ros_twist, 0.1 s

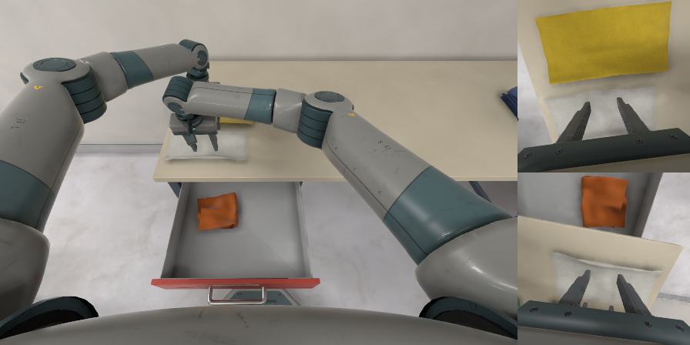R 636 191 856, 23 1 -97, -3 100 0, 63. L 746 194 851, -9 0 -100, 4 -100 0, 62. Base. Head 0 55. Camera 129 2 1428, 57 0 -82, 0 -100 0

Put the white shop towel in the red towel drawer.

right_twist: {linear: {x: 0.017, y: 0.004, z: -0.088}, angular: {x: 0.00, y: 0.00, z: 0.00}}
right_gripper: {position: 0.063}
left_twist: {linear: {x: 0.002, y: 0.010, z: -0.079}, angular: {x: 0.00, y: -0.04, z: -0.04}}
left_gripper: {position: 0.062}
cmd_vel: {linear: {x: 0.000, y: 0.000}, angular: {z: 0.00}}
head: {pan: 0.00, tilt: 0.00}
